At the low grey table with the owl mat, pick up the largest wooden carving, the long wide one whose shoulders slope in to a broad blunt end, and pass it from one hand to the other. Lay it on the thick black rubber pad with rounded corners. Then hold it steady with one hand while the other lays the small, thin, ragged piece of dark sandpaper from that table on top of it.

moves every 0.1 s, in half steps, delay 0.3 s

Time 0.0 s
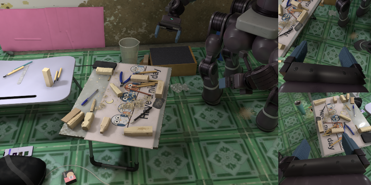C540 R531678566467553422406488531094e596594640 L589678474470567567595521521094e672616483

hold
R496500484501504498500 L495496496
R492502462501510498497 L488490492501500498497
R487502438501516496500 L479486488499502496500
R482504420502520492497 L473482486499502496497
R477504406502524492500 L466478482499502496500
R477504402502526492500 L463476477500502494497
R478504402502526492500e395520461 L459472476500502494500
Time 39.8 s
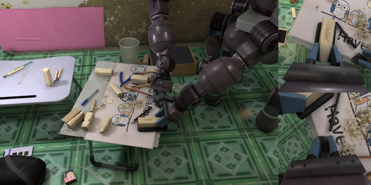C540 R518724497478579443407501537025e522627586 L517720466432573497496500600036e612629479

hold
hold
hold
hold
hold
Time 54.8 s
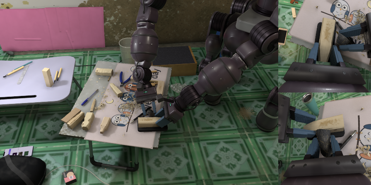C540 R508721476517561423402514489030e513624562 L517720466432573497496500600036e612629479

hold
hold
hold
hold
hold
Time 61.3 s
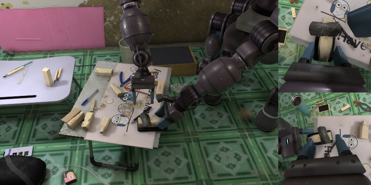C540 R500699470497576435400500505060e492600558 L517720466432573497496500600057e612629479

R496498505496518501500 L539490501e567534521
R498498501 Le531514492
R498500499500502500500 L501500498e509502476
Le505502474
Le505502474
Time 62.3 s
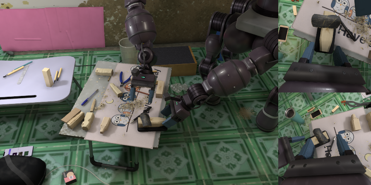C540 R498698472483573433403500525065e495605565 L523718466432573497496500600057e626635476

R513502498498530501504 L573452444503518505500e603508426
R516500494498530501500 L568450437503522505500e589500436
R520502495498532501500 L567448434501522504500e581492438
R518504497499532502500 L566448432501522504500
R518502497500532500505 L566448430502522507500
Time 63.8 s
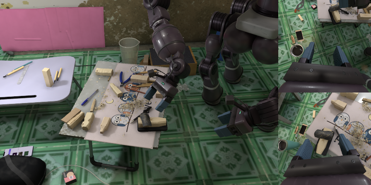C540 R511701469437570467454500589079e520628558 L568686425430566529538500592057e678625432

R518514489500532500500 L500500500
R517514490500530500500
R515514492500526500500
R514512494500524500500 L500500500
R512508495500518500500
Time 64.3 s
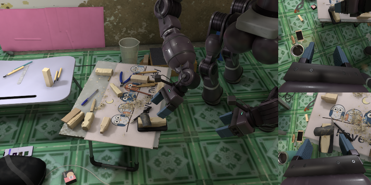C540 R516705466430570486481500598079e531633548 L568686425430566529539500592057e678625432

R508506494500514500500
R505504497500508500500
R504502499500504500500
hold
hold
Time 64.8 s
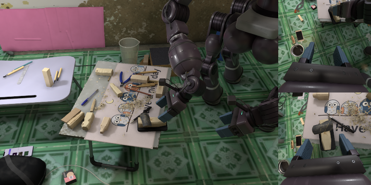C540 R519707464428570497496500600079e538634542 L568686424430566529539500592057e678625432

R498504499
R494522500
R489544501
R487558502
R487558500
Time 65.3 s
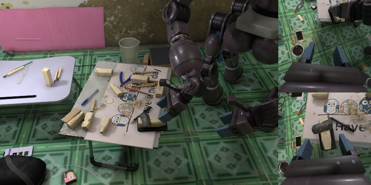C540 R518709465428570497497500600079e538634541 L568685424430566529539500592057e678625432

R491548502
R493536502
R496518501500498500500
hold
hold
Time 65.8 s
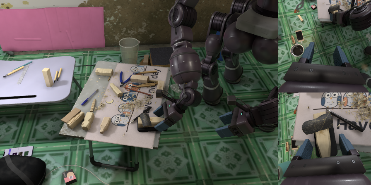C540 R515723465428569497497500600079e544633532 L568686425430566529539500592057e678625432

hold
hold
hold
hold
hold
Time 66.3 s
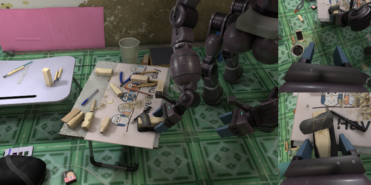C540 R515723465428569497496500600079e545633532 L568686424430566529539500592057e678625432

hold
R500500500500500500493
hold
hold
R500500500500500500493
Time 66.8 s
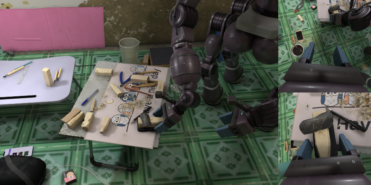C540 R515723465428569497496500600079e545633532 L568686424430566529539500592057e678625432

hold
R500500500502500501493
hold
hold
R500500500500500500493
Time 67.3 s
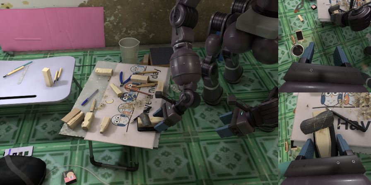C540 R515723465428569497496500600063e545633531 L568686425430566529539500592057e678625432

hold
R500500500498500499493
R500488500
R500472500
R497452503502502501500
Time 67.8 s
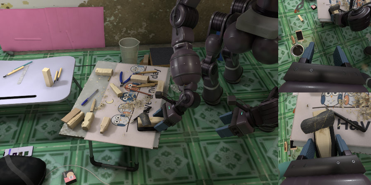C540 R515723465428569497496500600061e545633531 L568686425430566529539500592057e678625432

R493438508
R483438530500504500500
R469446558500504500500
R459466578500506500500
R454484587499508502500
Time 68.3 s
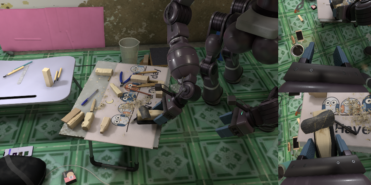C540 R513711468428570498498500600060e536634543 L568686424430566529539500592057e678625432

R451496590501508502500
R451500590502506501500e464484573
R451500588500506500500
R451500588500506500500
R453500589500508500500
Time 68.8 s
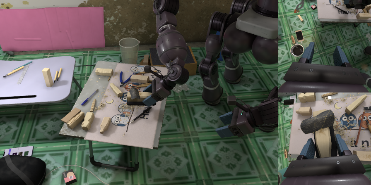C540 R501706490428570503503499600060e526632565 L568686425430566529539500592057e678625432

R453500589500508500500
R453500590499506502500
R453500589499506502500
R451500588502508501500
R451500588500508500500
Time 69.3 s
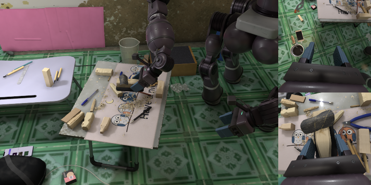C540 R489706514429570507510500600060e519626584 L568686425430566529539500592057e678625432

R453500589500506500500
R453500589500506500500
R451500588500506500500
R453500589502506501500
R453500589500508500500e483464537
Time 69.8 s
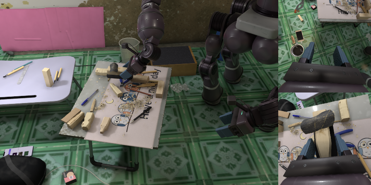C540 R476706538429570512516500599060e515617599 L568686425430566529539500592057e678625432

R453500589500508500500
R453502589500506500500
R454502587500506500500
R456516579500506500500
R463532570502506501500
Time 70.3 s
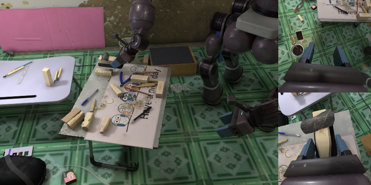C540 R463707563430570516523500597060e512608609 L568686425430566529539500592057e678625432

R475546551502504501500
R484550533500502500500
R491550516
R498546506
R502536499
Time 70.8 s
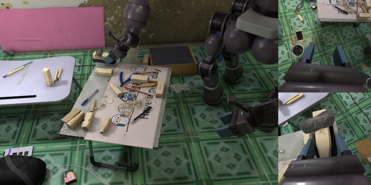C540 R454716579431570520527499596060e514610608 L568686425430566529539500592057e678625432

R502526499
R500514500
hold
hold
hold
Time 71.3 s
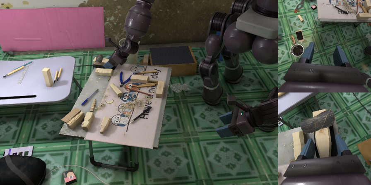C540 R453724580431570520527499596061e517617602 L568685424430566529539500592057e678625432

hold
hold
hold
R500500500500500500500
hold
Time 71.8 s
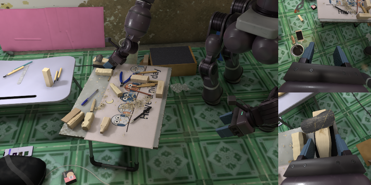C540 R453724580431570520527499596061e517617602 L568686425430566529539500592057e678625432

hold
hold
hold
R500500500
hold
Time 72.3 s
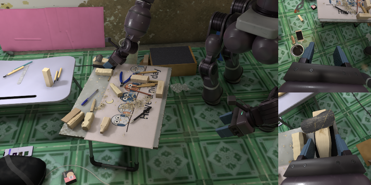C540 R453724580431570520527499596061e517617602 L568686425430566529539500592057e678625432

hold
hold
R500500500500500500511
hold
hold
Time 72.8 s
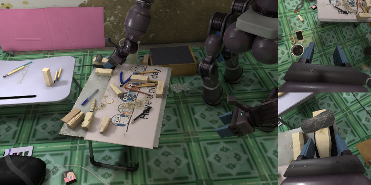C540 R453724580431570520527499596061e516617602 L568686425430566529539500592057e678625432

hold
hold
hold
R500498500
R506484495498502501500
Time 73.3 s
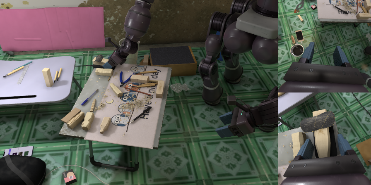C540 R453724580431570520527499596072e516617602 L568686425430566529539500592057e678625432

R510466493
R519446491499500504500
R524430490
R526424491501500504500
R523428492500500506500
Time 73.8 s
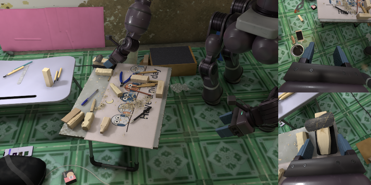C540 R456717579430569520527500596072e515612608 L568686424430566529539500592057e678625432

R523438494500500506500
R518448495502500507500
R516460494
R512468495501500502500
R507482498
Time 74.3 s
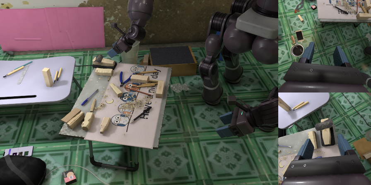C540 R462699577427565520527501596072e512600619 L568685425430566529539500592057e678625432

hold
hold
hold
hold
hold
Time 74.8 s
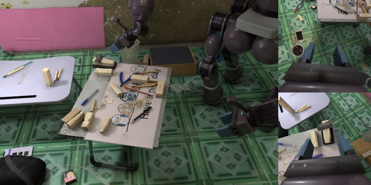C540 R464695576426565521527501596072e511598620 L568686425430566529539500592057e678625432

hold
hold
hold
hold
hold
